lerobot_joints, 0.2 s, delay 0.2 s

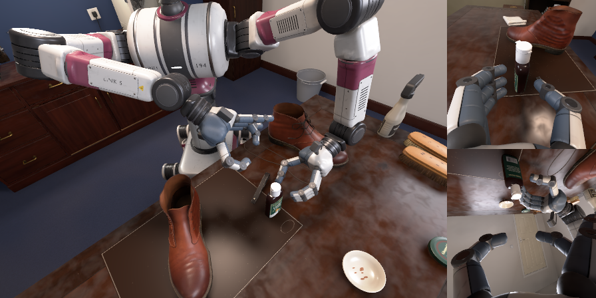R joints 125 3 74 94 -89 -25 -57, 541 252 245, 20 75 -63, -93 35 12, 44, tips 0 -32 129, 23 101 131, 0 30 130, -23 101 130. L joints 141 34 -27 111 83 -71 -81, 527 349 93, 56 -72 -42, -79 -62 0, 48, tips 0 32 144, 23 -34 146, 0 -34 146, -23 -34 146. Torso joints 137. Camera 905 250 631, -69 -13 -71, -9 99 -9
{"right_j1.pos": 124.7, "right_j2.pos": 2.8, "right_j3.pos": 74.0, "right_j4.pos": 93.8, "right_j5.pos": -89.5, "right_j6.pos": -25.1, "right_j7.pos": -57.1, "right_grip.pos": 35, "right_thumb_x.pos": 0.0, "right_thumb_y.pos": -31.9, "right_thumb_z.pos": 128.9, "right_index_x.pos": 23.0, "right_index_y.pos": 100.9, "right_index_z.pos": 130.7, "right_middle_x.pos": 0.0, "right_middle_y.pos": 30.0, "right_middle_z.pos": 130.1, "right_ring_x.pos": -23.0, "right_ring_y.pos": 101.2, "right_ring_z.pos": 130.5, "left_j1.pos": 141.1, "left_j2.pos": 34.0, "left_j3.pos": -27.5, "left_j4.pos": 110.8, "left_j5.pos": 82.6, "left_j6.pos": -70.6, "left_j7.pos": -80.9, "left_grip.pos": 38, "left_thumb_x.pos": 0.0, "left_thumb_y.pos": 31.5, "left_thumb_z.pos": 144.1, "left_index_x.pos": 23.0, "left_index_y.pos": -33.7, "left_index_z.pos": 146.3, "left_middle_x.pos": 0.0, "left_middle_y.pos": -33.7, "left_middle_z.pos": 146.3, "left_ring_x.pos": -23.0, "left_ring_y.pos": -33.7, "left_ring_z.pos": 146.3, "t1.pos": 136.8}

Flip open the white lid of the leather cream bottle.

{"right_j1.pos": 125.0, "right_j2.pos": 2.8, "right_j3.pos": 74.1, "right_j4.pos": 93.9, "right_j5.pos": -89.4, "right_j6.pos": -25.2, "right_j7.pos": -57.0, "right_grip.pos": 35, "right_thumb_x.pos": 0.0, "right_thumb_y.pos": -32.3, "right_thumb_z.pos": 128.7, "right_index_x.pos": 23.0, "right_index_y.pos": 103.1, "right_index_z.pos": 129.3, "right_middle_x.pos": 0.0, "right_middle_y.pos": 30.6, "right_middle_z.pos": 130.3, "right_ring_x.pos": -23.0, "right_ring_y.pos": 103.1, "right_ring_z.pos": 129.2, "left_j1.pos": 136.0, "left_j2.pos": 32.6, "left_j3.pos": -20.3, "left_j4.pos": 109.1, "left_j5.pos": 87.6, "left_j6.pos": -67.4, "left_j7.pos": -82.7, "left_grip.pos": 18, "left_thumb_x.pos": 0.0, "left_thumb_y.pos": 19.5, "left_thumb_z.pos": 141.9, "left_index_x.pos": 23.0, "left_index_y.pos": -24.1, "left_index_z.pos": 145.5, "left_middle_x.pos": 0.0, "left_middle_y.pos": -24.1, "left_middle_z.pos": 145.5, "left_ring_x.pos": -23.0, "left_ring_y.pos": -24.1, "left_ring_z.pos": 145.5, "t1.pos": 135.6}
